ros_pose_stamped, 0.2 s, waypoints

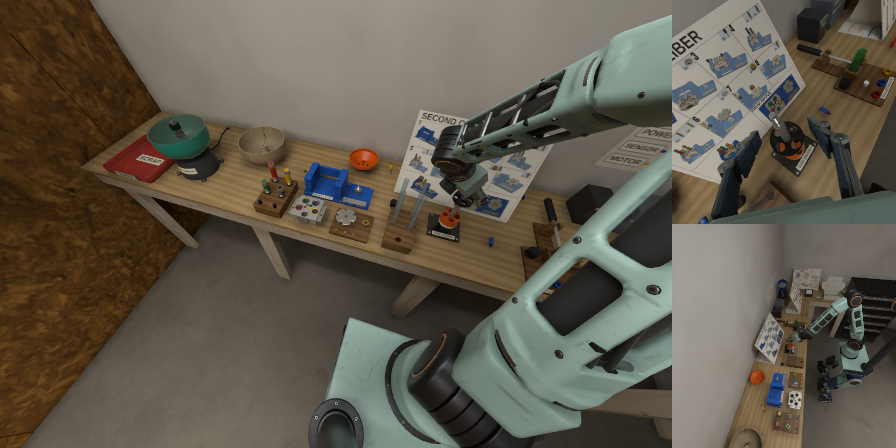R 538 -66 192, 48 -44 -76, -67 -74 1, 82. Base. Camera -11 157 678, 54 18 -82, 32 -95 0
pose: {position: {x: 0.5385, y: -0.0656, z: 0.1922}, orientation: {x: 0.875, y: -0.338, z: 0.322, w: 0.127}}
gripper: {position: 0.0816}
base: {forward: 0.0000, left: 0.0000, turn_left: 0.000}

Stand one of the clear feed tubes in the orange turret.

pose: {position: {x: 0.5377, y: -0.0658, z: 0.2399}, orientation: {x: 0.875, y: -0.338, z: 0.322, w: 0.127}}
base: {forward: 0.0000, left: 0.0001, turn_left: 0.000}
